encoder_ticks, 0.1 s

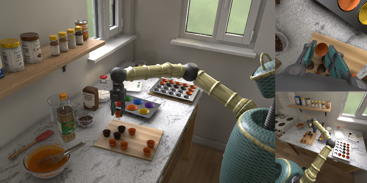R joints 107 12 89 76 105 95 -45, 799 129 99, 0 1 -100, -94 -34 -1, 38. Torso joints 435. Base. Camera 18 1096 913, 49 -73 -48, -82 -58 4
3262,2180,3058,2913,3248,3133,1536,38,435,0,0,2048

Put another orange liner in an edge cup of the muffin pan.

3256,2246,3064,2958,3239,3148,1498,37,437,0,0,2048
